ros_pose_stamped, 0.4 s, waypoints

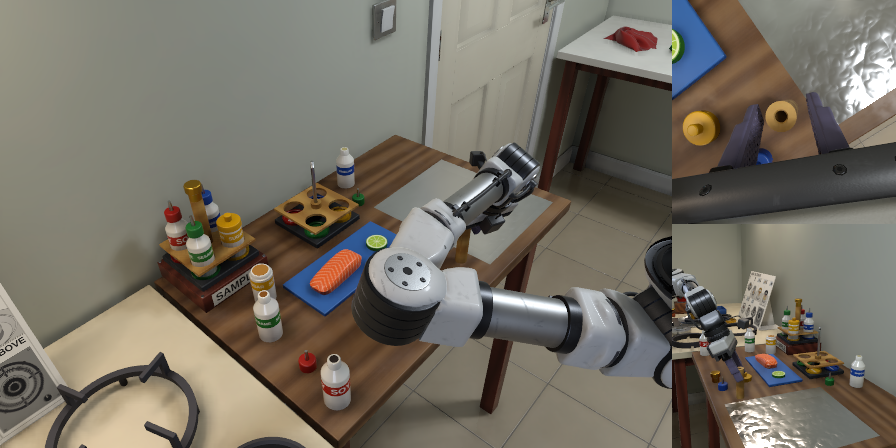R 610 -196 75, 38 -22 -90, -49 -87 0, 42. Base. Camera 300 578 735, 50 -61 -62, -80 -60 -5
pose: {position: {x: 0.6102, y: -0.1961, z: 0.0755}, orientation: {x: 0.942, y: -0.247, z: 0.218, w: 0.057}}
gripper: {position: 0.0421}
base: {forward: 0.0000, left: 0.0000, turn_left: 0.000}

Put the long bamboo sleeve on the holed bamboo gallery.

pose: {position: {x: 0.6099, y: -0.1959, z: 0.0759}, orientation: {x: 0.942, y: -0.247, z: 0.218, w: 0.057}}
gripper: {position: 0.0151}
base: {forward: -0.0002, left: 0.0003, turn_left: 0.000}
